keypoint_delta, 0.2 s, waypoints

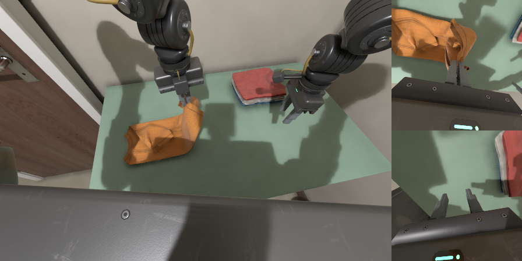R 300 396 301, 0 100 0, 6 0 100, 43. L -29 334 302, 12 99 3, 97 -12 20, 4. Base. Camera 528, 0 86 51, 100 0 0

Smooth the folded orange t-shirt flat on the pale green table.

R500500499500500502500500502 L477492496496501497487500495 B500500500
